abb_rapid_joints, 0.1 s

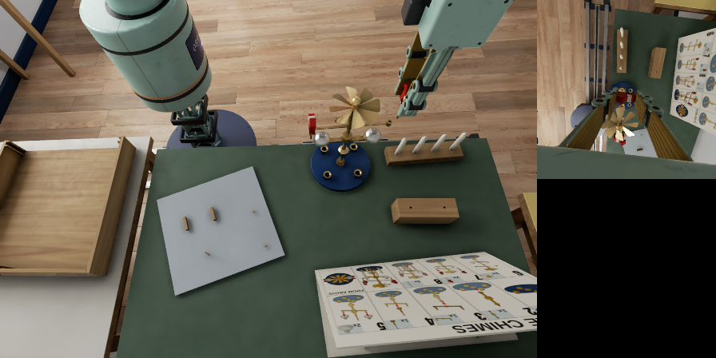R joints 32 36 102 -1 42 -29, 681 -404 1112, 0 -1 -100, -3 -100 1, 41. Torso joints 239. Camera 466 -801 1602, -10 41 -91, 99 3 -10
MoveAbsJ [31.6,35.7,102.3,-0.7,41.5,-29.5], vmax, fine, tool0;
g_MoveTo 41.3;
Set_torso [239.1];

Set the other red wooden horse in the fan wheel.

MoveAbsJ [31.2,35.8,103.5,-0.1,41.0,-29.1], vmax, fine, tool0;
g_MoveTo 32.1;
